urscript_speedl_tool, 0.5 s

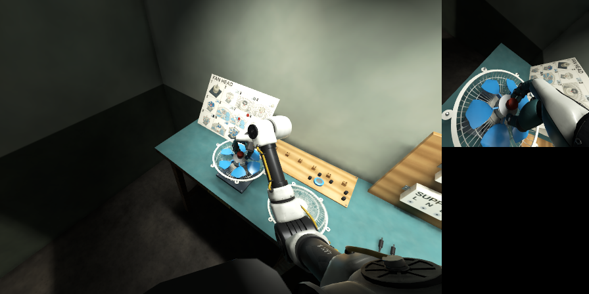R 91 562 500, 0 100 0, -70 0 71, 33, tips 16 25 124, 25 74 126, 7 73 126, -10 40 66, -21 39 59. Base. Head -15 46. Camera 708, 0 72 69, 100 0 0

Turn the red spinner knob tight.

speedl(in_tool([0.023, 0.051, 0.001, 0.00, 0.00, 0.00]), a=5)
rq_move(176)
set_thumb([0.000, 0.000, 0.000])
set_index([0.000, 0.000, 0.000])
set_middle([0.000, 0.000, 0.000])
set_ring([0.000, 0.000, 0.000])
set_little([0.000, 0.000, 0.000])
set_base([0.000, 0.000, -0.002])
set_head([0.00, 0.00])
